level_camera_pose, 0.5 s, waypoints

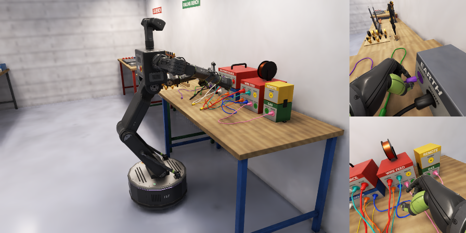R 344 436 1766, 16 61 78, 98 0 -20, 19, tips 15 23 124, 15 71 125, 6 43 74, -10 40 66, -21 39 60. L 292 599 2443, 51 84 19, 33 1 -94, 4, tips 17 -34 124, 16 -60 125, 7 -45 62, -10 -43 55, -22 -42 50. Base. Camera 1457, -2 34 94, 100 5 0
R586609692516561578598500480019t500500500i500500500m500500500r500500500l500500500 L573650861551584519533501406004t500500500i500500500m500500500r500500500l500500500 B500500500

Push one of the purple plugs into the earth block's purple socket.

L574650861551584520534501406000t501485495i502516494m500501501r500499500l500500501
